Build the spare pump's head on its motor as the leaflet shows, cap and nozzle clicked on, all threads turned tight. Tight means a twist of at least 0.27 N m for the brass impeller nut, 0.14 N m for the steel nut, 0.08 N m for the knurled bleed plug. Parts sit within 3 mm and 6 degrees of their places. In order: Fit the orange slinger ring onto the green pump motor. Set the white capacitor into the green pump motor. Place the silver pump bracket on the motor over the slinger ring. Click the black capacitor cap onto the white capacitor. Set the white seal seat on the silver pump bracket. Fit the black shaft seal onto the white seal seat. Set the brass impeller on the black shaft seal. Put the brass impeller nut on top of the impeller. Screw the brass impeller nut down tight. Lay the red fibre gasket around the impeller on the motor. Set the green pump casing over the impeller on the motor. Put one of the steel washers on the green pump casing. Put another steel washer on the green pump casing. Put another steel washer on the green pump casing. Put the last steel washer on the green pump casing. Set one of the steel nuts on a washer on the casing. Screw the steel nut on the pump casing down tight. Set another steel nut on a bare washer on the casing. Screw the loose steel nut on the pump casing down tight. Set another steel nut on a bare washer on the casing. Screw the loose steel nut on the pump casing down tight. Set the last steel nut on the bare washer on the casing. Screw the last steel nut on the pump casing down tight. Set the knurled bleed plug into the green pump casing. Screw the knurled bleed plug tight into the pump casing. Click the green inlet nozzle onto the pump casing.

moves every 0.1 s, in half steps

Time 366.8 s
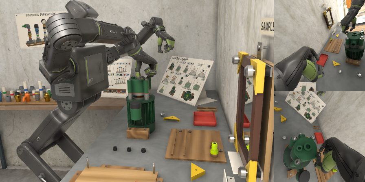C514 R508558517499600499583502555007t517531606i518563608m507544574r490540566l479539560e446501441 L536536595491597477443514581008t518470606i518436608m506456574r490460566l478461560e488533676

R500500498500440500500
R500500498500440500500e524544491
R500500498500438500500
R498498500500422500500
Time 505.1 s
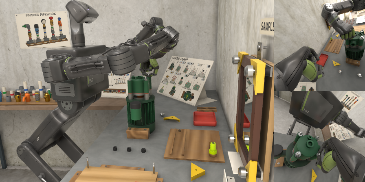C514 R512558537496600501424497565001t517534607i519558609m507543567r490540560l479539554e485528471 L537536595491597477443514581008t518470606i518436608m506456574r490460566l478461560e488533676

R498500498500546498500m500500497r500501498l500501498e478496455
R500500498500590500500
R500500496502612500500e443482411
R500500496502606500500m500501499r500501498l500501499
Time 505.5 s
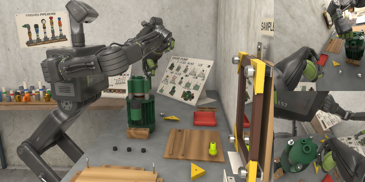C514 R512558537499600502469498595001t515535607i519558608m507543564r490541558l479540552e478526458 L536536595491597477443514581008t518470606i518436608m506456574r490460566l478461560e488533676

R500500498502566500500
R500500498502524500500
Rt507524483m500501499r499502499l500501499
hold
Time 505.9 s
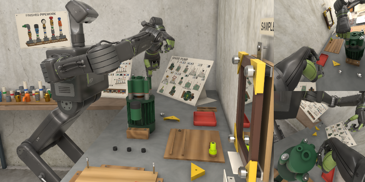C514 R512559537499600503497497600001t515535607i519558608m507544563r490542556l478541551e473523452 L536536595491597477443514581008t518470606i518436608m506456574r490460566l478461560e488533676

R500500498500508500500
R500500496500542500500e475470481
R500500496500574500500
R500500496500560500500
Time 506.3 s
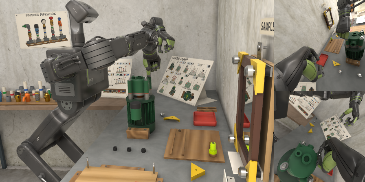C514 R512559537500600502524498597002t515535607i519558608m507545562r490543556l478542551e468518449 L536536595491597477443514581008t518470606i518436608m506456574r490460566l478461560e488533676

R500500496502526500500
hold
hold
R502500496500530500500
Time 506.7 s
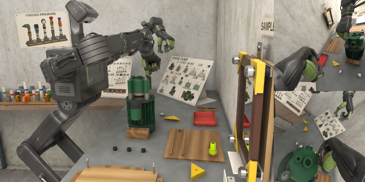C514 R512558536501600503535497594002t514535607i519558609m507545562r490543556l478542551e466516448 L536536595491597477443514581008t518470606i518436608m506456574r490460566l478461560e488533676

R500500496500554500500
R500500496500540500500
R502500496500518500500
Rt512524482
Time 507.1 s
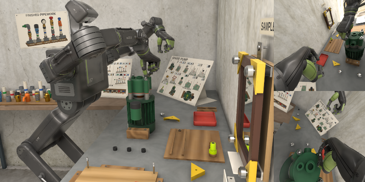C514 R512558536501600503557497582002t511535607i519558609m507545562r490543556l478542551e463510448 L536536595491597477443514581008t518470606i518436608m506456574r490460566l478461560e488533676

hold
Rt510519488i503482487
Rt503507497i500493497
Rt500499500i500501500
Rt500497500i500503500
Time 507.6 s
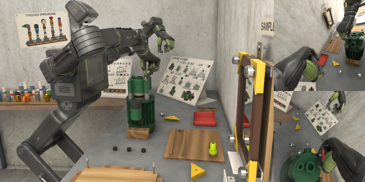C514 R512558536502600502558497582002t511534607i519558609m507545562r490543556l478542551e463509448 L536536595491597477443514581008t518470606i518436608m506456574r490460566l478461560e488533676

Rt500495500i500505500
R500500498500500500500
Ri500503500
Rt503500500m500499505r500498504l501498504
